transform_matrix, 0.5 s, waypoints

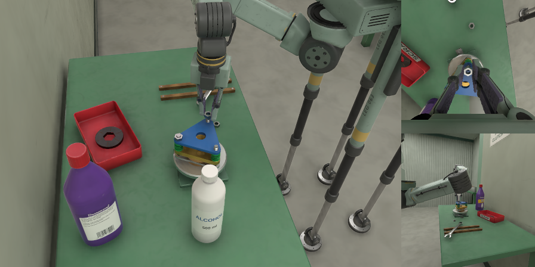R 599 111 156, 0 0 -100, -88 48 0, 17. Base. Camera 847 765 816, -22 -64 -73, -95 31 2
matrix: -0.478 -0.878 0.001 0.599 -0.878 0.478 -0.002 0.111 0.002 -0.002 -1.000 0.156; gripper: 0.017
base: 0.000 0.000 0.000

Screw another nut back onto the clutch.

matrix: -0.479 -0.878 0.001 0.599 -0.878 0.479 -0.003 0.111 0.002 -0.002 -1.000 0.144; gripper: 0.012
